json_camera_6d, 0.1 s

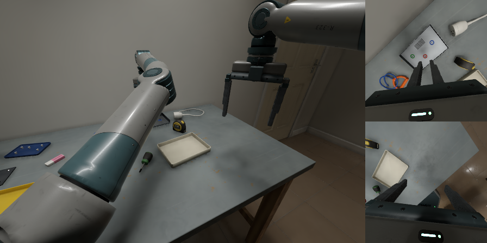R 209 -16 459, 0 88 47, 87 22 -43, 128. L -187 -79 800, 1 89 46, 100 3 -8, 26. Base. Camera 1198, 0 -88 -47
{"right": {"position": [0.209, -0.016, 0.459], "rotation": [0.486, -0.408, 0.773, 0.874, 0.225, -0.431], "gripper": 0.128}, "left": {"position": [-0.187, -0.079, 0.800], "rotation": [0.084, -0.462, 0.883, 0.996, 0.034, -0.077], "gripper": 0.026}, "base": [0.000, 0.000, 0.000]}

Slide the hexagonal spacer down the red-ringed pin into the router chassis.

{"done": true}
